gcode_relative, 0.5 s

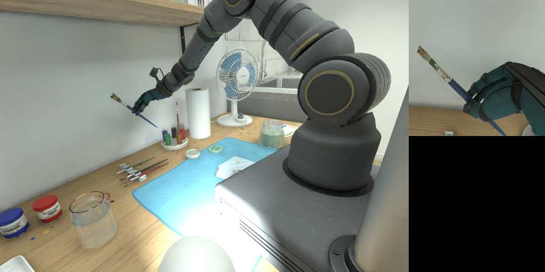R 623 168 960, -3 74 -67, 100 0 -5, 7, tips 13 31 104, 20 50 105, 5 50 105. Base. Camera -58 366 1128, 75 -54 -39, -60 -80 -6

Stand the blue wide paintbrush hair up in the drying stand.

G91 G1 X40.2 Y-61.6 Z33.3 A17.1 B-1.5 C-9.0 S0.0
